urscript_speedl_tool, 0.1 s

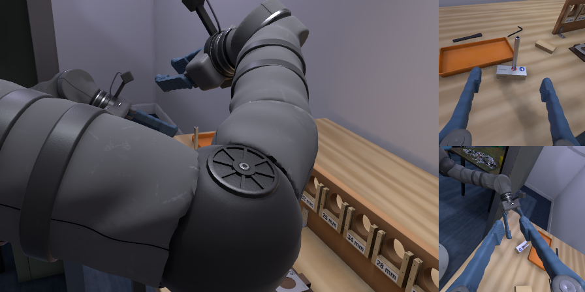R -75 179 721, -57 38 73, 53 -50 68, 30. L -113 398 924, 86 50 -4, -9 9 -99, 114. Camera 471, 2 40 92, 100 -4 0

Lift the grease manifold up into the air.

speedl(in_tool([0.000, 0.000, 0.000, 0.00, 0.00, 0.00]), a=5) # right
rq_move(193) # right
speedl(in_tool([0.000, -0.005, 0.017, 0.06, 0.08, -0.16]), a=5) # left
rq_move(21) # left
